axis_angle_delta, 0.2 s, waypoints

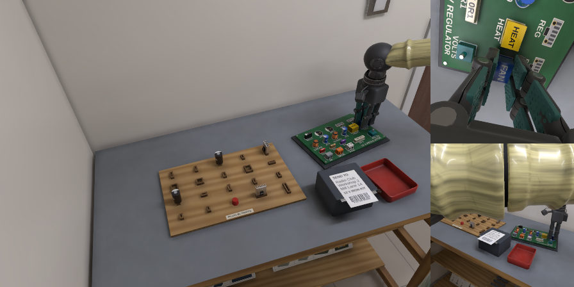R 635 -583 47, 0 -1 -100, 98 -20 0, 20. Base. Camera 170 311 766, 65 -40 -65, -59 -80 -9

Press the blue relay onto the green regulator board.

position: -0.1 0.0 -0.9; rotation: 0.79 0.62 -0.01 0.3; gripper: 1.1
base: 0.0 0.0 0.0
